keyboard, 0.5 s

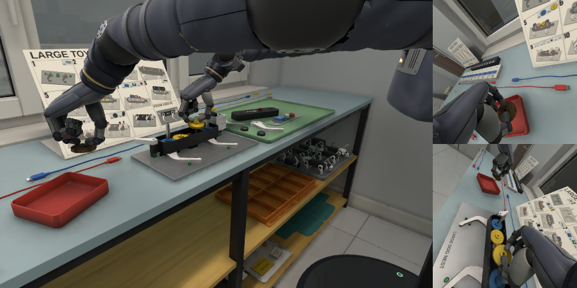R -56 232 742, 0 100 0, -93 0 -36, 3, tips 18 34 107, 18 59 108, 6 45 63, -10 43 56, -22 42 51. L -256 203 483, -1 100 -1, 100 1 -6, 3, tips 17 -33 107, 18 -59 108, 7 -44 68, -10 -41 60, -22 -40 55. Base. Camera 1024, 1 37 93, 100 -2 0

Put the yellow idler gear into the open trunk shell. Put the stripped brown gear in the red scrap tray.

R> x3 thumb -1 -1 0 L> a31 f18 s41 q17 x3 thumb 1 -1 -1 index 0 1 -1 ring 0 0 -1 little 1 0 -1
